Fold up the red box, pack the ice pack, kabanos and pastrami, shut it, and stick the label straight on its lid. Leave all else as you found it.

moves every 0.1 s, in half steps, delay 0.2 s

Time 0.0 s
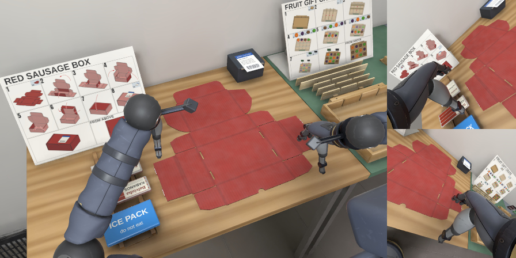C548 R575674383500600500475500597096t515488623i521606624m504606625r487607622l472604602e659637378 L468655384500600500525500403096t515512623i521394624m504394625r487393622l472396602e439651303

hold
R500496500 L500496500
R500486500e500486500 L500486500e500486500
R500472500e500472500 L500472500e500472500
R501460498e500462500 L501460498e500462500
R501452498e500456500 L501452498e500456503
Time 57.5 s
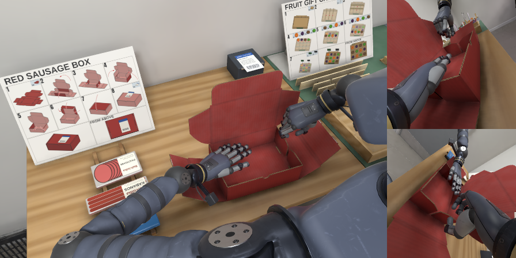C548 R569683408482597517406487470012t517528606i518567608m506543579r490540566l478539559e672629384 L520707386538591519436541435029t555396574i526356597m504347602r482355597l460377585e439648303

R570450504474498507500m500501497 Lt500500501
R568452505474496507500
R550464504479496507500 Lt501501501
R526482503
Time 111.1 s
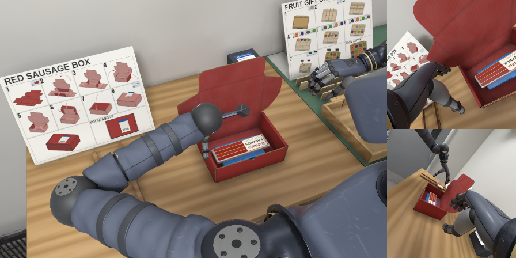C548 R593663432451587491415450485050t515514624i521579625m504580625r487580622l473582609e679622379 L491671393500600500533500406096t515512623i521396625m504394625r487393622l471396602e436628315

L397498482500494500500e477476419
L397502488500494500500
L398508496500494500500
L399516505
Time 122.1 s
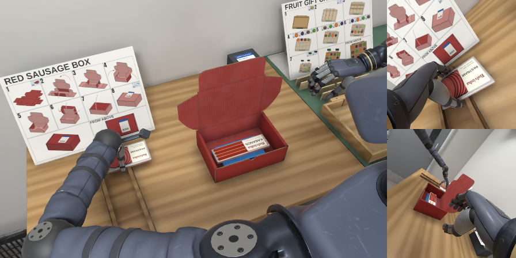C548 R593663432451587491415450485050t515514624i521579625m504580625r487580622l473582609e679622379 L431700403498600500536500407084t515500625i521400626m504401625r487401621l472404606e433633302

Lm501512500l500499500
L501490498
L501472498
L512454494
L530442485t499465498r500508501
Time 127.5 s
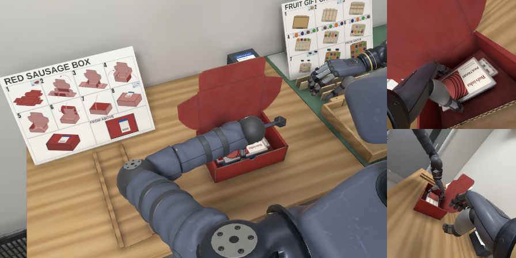C548 R593663432451587491415450485050t515514624i521579625m504580625r487580622l473582609e679622379 L526697409500600500534500406096t515510624i521397625m504396626r487396622l472398603e463646344

Re497528498
Re498530493
Re495532496
Re494534495
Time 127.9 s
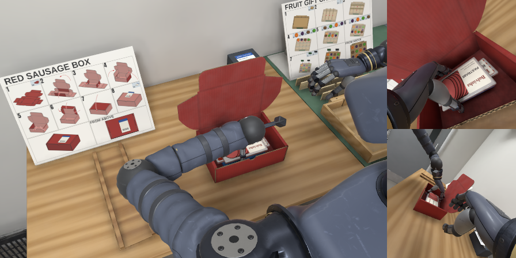C548 R593663432451587491415450485050t515514624i521579625m504580625r487580622l473582609e679627378 L526697409500600500534500406096t514511623i521398625m504396626r487396622l472399604e463646344

Re492534497
Re491536495
Re488538496
Re485540496
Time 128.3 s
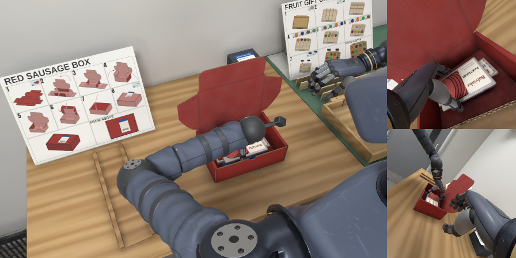C548 R593663432451587491415450485050t515514624i521579625m504580625r487580622l473582609e678635377 L526697409500600500534500406096t515511623i521398625m504396626r487396622l472399604e463646344

Re482542496
Re478546495
Re474548497
Re478538498
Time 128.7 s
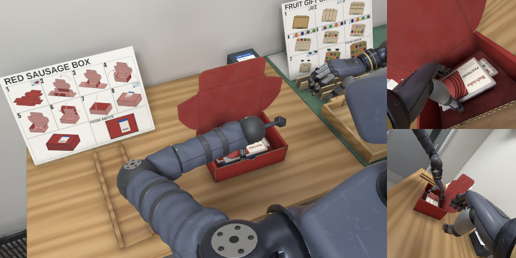C548 R593663432451587491415450485050t515514624i521579625m504580625r487580622l473582609e675644376 L526697409500600500534500406096t515511623i521398625m504396626r487396622l472399604e463646344

hold
hold
R498498499500500503500 L500496500
R496488502498504516500 L500478500
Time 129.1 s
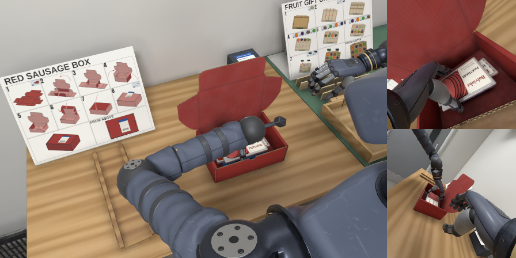C548 R593663432451587491415450485050t515514624i521579625m504580625r487580622l473582609e671651375 L526697409500600500534500406096t515511623i521398625m504396626r487396622l472399604e463646344

R493480505495508529500 L503460500500502500500t500495501i500502500m500503500r500504500l500504502
R493476505496510535500 L513460500500508500500t500487501i500510500m500511500r500512500l500510505
R493476505497512536500 L527470501500514500500t501487501l500511504
R491476505496512535500 L546484503500524500500i501506498m500511499r500511500l500511503
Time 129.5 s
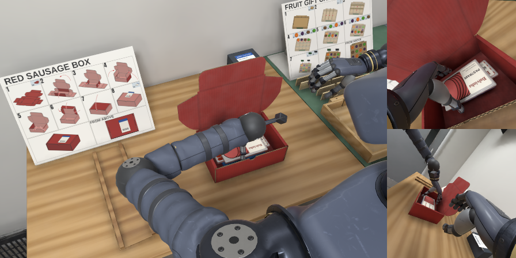C548 R592660432441580491421440488050t515514624i521579625m504580625r487580622l473582609e671654373 L526693409500600500533500406096t514510624i521399626m504397626r487397622l472400605e463644345

R488478506494510533500 L559496506500532500500i501507499m500511499r500512500l500508501e522490520
R483480509491512531500 L565502505500534500500t500497498i500511500m500512500r500512500l500506500e525490523
R476480514486514527500 L563502504500534500500t499492499i500506500m500505500r500505500l500504500
R468482515481516524500 L557502502500530500500t499490500i500505500m500505500r500504500
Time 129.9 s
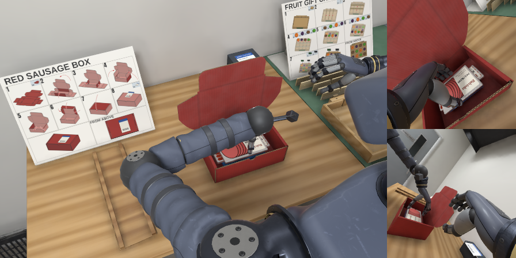C548 R589654434419559496441419498050t515514624i521579625m504580625r487580622l473582609e667663368 L537689410500600500513500401068t516496625i521412625m504413625r487415622l472415609e468641350

R462484519478516521500 L546502500500524500500t500497500m500502500r500502500
R457486519474518517500 L528508497501516498500t501488499i500510499m500507499
R451486523470518515500 L512512494t500499500i500501500m500501500
R451488523472518513500 Lt501486498i500507499m500504499
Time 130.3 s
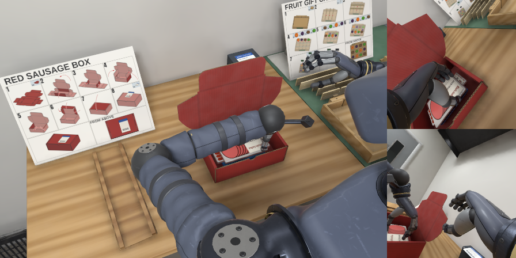C548 R582650438411545498455412514050t515514624i521579625m504580625r487580622l473582609e663668367 L548689410499600500493500400054t515488625i521419625m504419625r487420622l472418609e472641352

R451486523472518513500 L500502497500500500500t500503500i500497500m500498500
R453488521472518513500e488506503
R460488519476516511500 L500500500i500496501m500498501
R474492513484512508500
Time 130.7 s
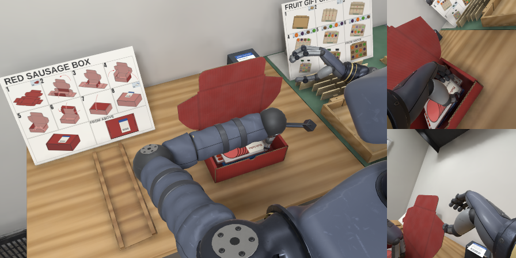C548 R571647443406535501469414539050t515514624i521579625m504580625r487580622l473582609e658671367 L549691409500600500490500400040t516479624i521425625m504423624r487420622l472418609e472642352

R486496504492506504500
R494500501
hold
hold
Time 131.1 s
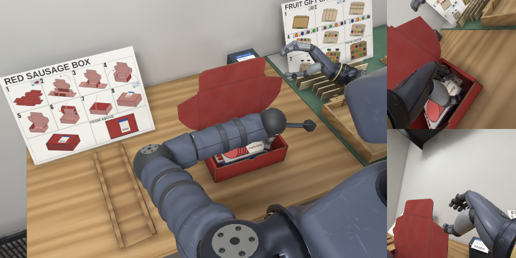C548 R565645446404529505478418553050t515514624i521579625m504580625r487580622l473582609e656672368 L549691409500600500490500400049t515485624i521421626m504421625r487420622l472418609e472642352

hold
hold
hold
R501498498
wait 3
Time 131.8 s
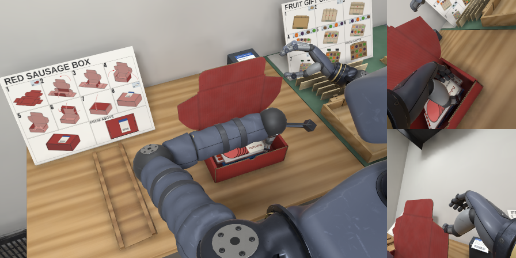C548 R565644446404529505478418553050t515514624i521579625m504580625r487580622l473582609e656672368 L550691409500600500491500400049t515485624i521421626m504421625r487420622l472418609e472642352

R478500493 L501502498
R454500484 L502504497
R446500481502500501500 L501504496
R449500480 L501502496
R454500481503500500500 L501502496
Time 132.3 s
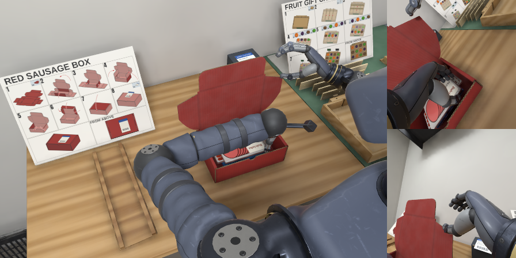C548 R560645445404529505478418553050t515514624i521579625m504580625r487580622l473582609e654673368 L550692409500600500491500400049t515485624i521421626m504421625r487420622l472418609e472643352

R458498485504500501500 L502502497
R463500486504500501500e479508504 L502500497
R467500487506500502500e480508502 L501500496
R482502491513500506500
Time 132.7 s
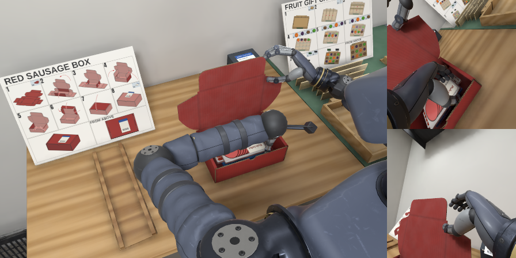C548 R550644441404528506478417551050t515514624i521579625m504580625r487580622l473582609e649675369 L550692408500600500491500400049t515485624i521421626m504421625r487420622l472418609e472643352

R497502495519500508500
R502504497521500509500 Lt501502501
R501504496524500509500 Lt501503501
R500504497524500509500
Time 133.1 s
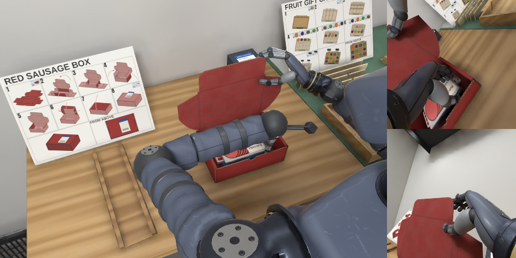C548 R545645439403524508481412543050t515514624i521579625m504580625r487580622l473582609e642679367 L550692408500600500490500400048t515484624i521421626m504421625r487420622l472418609e472643352

R500504497524500509500 L501502498
R501504496524500509500i500499500
R499506494524500509500
R501506493524500509500t495501500i500498500 Lt502503500
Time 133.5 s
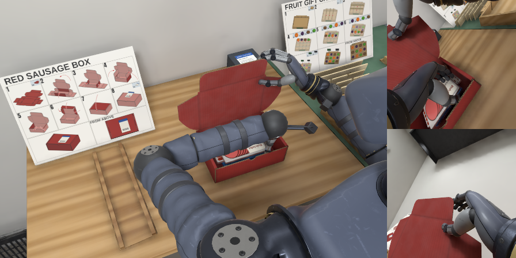C548 R546645438402516512487404526051t517514624i521580625m504580625r487580622l473582609e633684364 L550692408500600500490500400049t514485625i521421626m504421625r487420622l472418609e472643352

R501506493525500510500i501497500 Lt502503499
R499506494525500510500t493501500i501496500
R499506494525500510500t492500500e475500503
R500508490527500511500t491500500i501495500
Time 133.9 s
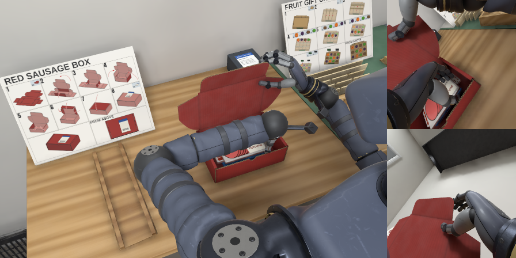C548 R547645437401507514494400507051t520515624i520581625m504580625r487580622l473582609e624686362 L550692407500600500490500400049t515485624i521421626m504421625r487420622l472418609e472643352

R504510485531500512500t490500500
R504512482534500512500t490499500i502495500
R504512485533500510500t490498500
R503514490528500509500t490497500
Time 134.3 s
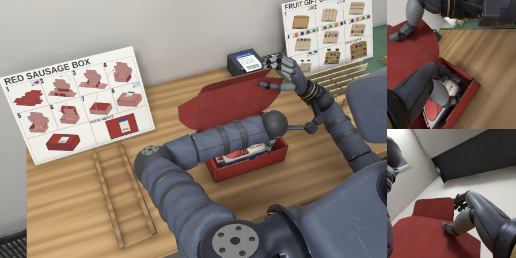C548 R547646434401496514502401486048t518516624i520580625m504580625r487580622l473582609e620687362 L550692407500600500490500400049t515485624i521421626m504421625r487420622l472418609e472643352

R501514493525500510500t490496499
R501516496525500510500t490494499 Lt501504501
R500518497525502507500
R498524503522502505500t492491500
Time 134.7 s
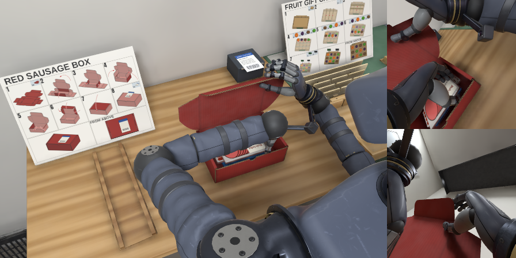C548 R548648431402485512510406467045t515519624i521578625m504580625r487580622l473582609e615686364 L550692407500600500490500400049t515485624i521421626m504421625r487420622l472418609e472643352

R495530509518500504500t493490500
R494530511507500501500t495489500e498490519
R494530511495500496500t496488500i501498500
R495530509491500495500t497488500
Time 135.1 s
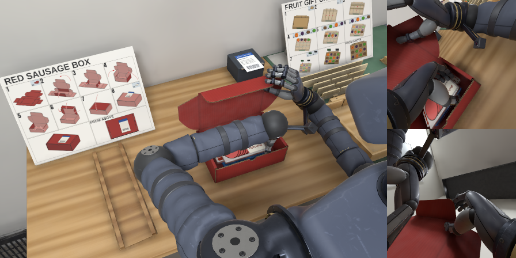C548 R548652431403479510514412455045t512519624i521578625m504580625r487580622l473582609e613684367 L550692407500600500490500400050t515486625i521421626m504421625r487420622l472418609e472643352

R495528509491500495500t498488500
R497520508t499489500 Lt502502500
R500506503500500497500t499490499
R502484494506500499500i501494499 Lt502502499
